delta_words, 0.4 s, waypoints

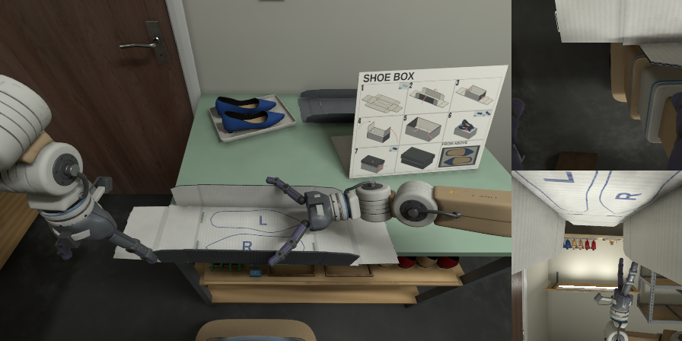R 20 481 264, -96 28 0, 0 0 -100, 126, tips 0 -103 126, 0 103 128. L -282 450 163, -7 99 -10, 100 7 -2, 126, tips 0 81 143, 0 -79 144. Base. Head 0 50. Camera 1371, 0 77 64, 100 0 0

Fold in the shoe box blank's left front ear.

R down 12 near 2 tipleft 1t500501501i500500499 L right 10 down 60 away 10 tipaway 5 close 5t500490504i500511504 B500500500 E499500
